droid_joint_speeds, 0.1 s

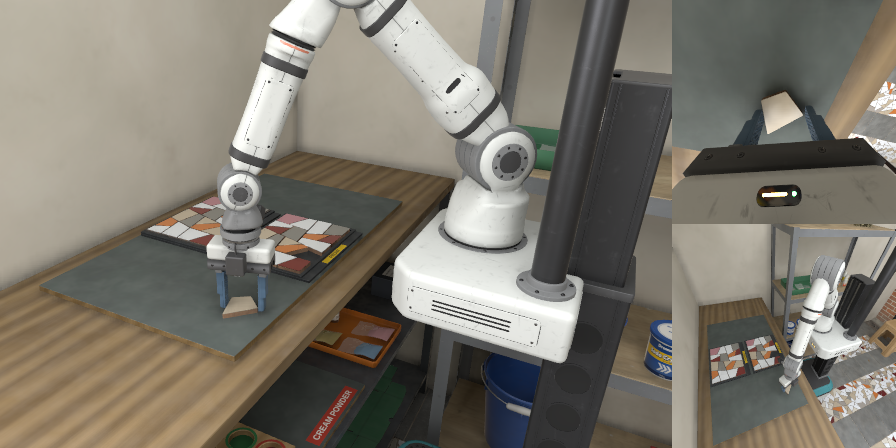R joints -39 40 119 -1 21 109, 415 282 31, 0 0 -100, -94 -35 0, 60. Torso joints 591. Base. Camera -115 985 573, 41 -82 -40, -89 -46 4

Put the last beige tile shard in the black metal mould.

[0.01, 0.00, 0.01, 0.00, -0.01, -0.01, 0.56, 0.000, 0.000, 0.000, 0.00]
